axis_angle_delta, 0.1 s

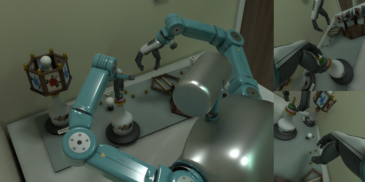R 580 -220 219, 0 0 -100, 87 50 0, 45, tips 15 18 125, 24 77 125, 6 78 125. L 565 6 228, -2 -3 -100, -57 82 -1, 42, tips 15 -18 124, 24 -75 126, 6 -75 125. Base. Camera -67 679 927, 50 -62 -60, -80 -60 -5

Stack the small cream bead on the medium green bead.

right position: 2.3 0.8 1.0; rotation: 0.00 0.00 -1.00 1.0; gripper: 4.0; thumb: 0.0 0.3 0.0; index: 0.0 -0.2 0.0; middle: 0.0 -0.2 0.0
left position: 0.0 0.2 2.7; gripper: 4.3; thumb: 0.0 0.0 0.0; index: 0.0 0.0 0.0; middle: 0.0 0.0 0.0
base: 0.0 0.0 0.0
